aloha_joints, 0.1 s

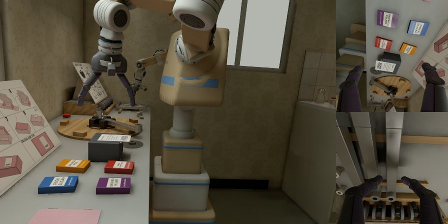R joints 100 82 -123 53 -57 22 -22, 309 -713 854, 26 0 -97, 0 100 0, 39, tips 0 -28 146, 0 28 146. L joints 156 80 -136 123 -84 28 -30, 289 391 1019, 9 -30 -95, 96 28 0, 126, tips 0 75 146, 0 -74 147. Torso joints 495. Base. Camera 168 1048 1125, -8 -98 -19, -100 7 6
[2.730, 1.392, -2.376, 2.149, -1.468, 0.486, -0.524, 1.00, 0.000, 0.075, 0.146, 0.000, -0.074, 0.147, 1.750, 1.425, -2.147, 0.920, -0.994, 0.379, -0.385, 0.31, 0.000, -0.028, 0.146, 0.000, 0.028, 0.146, 0.495, 0.000, 0.000, 0.000]

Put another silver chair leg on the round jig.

[2.730, 1.392, -2.376, 2.149, -1.468, 0.486, -0.525, 1.00, 0.000, 0.075, 0.146, 0.000, -0.074, 0.147, 1.752, 1.426, -2.145, 0.927, -0.994, 0.372, -0.383, 0.31, 0.000, -0.028, 0.146, 0.000, 0.028, 0.146, 0.495, 0.000, 0.000, 0.000]
